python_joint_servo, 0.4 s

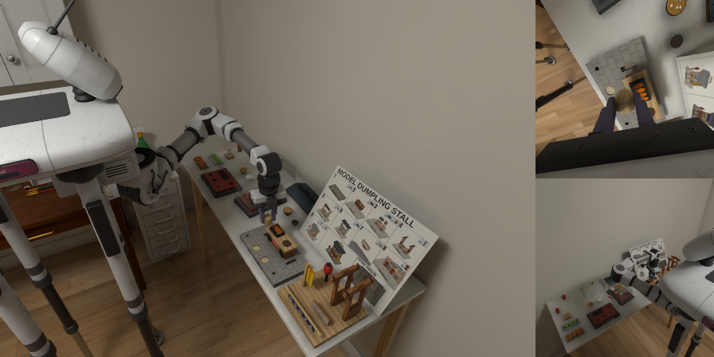R joints -33 105 86 121 75 86 15, 597 -199 134, 0 1 -100, 98 -22 0, 30. Torso joints 600. Base. Camera 156 -895 862, 44 70 -56, 85 -53 1
arm.servo_j([-0.570, 1.836, 1.506, 2.107, 1.308, 1.499, 0.258])
arm.gripper.move(0.030)
torso.move(0.600)
base.move(0.000, 0.000, 0.000)

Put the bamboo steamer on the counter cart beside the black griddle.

arm.servo_j([-0.329, 1.828, 1.599, 1.901, 1.339, 1.465, 0.064])
arm.gripper.move(0.001)
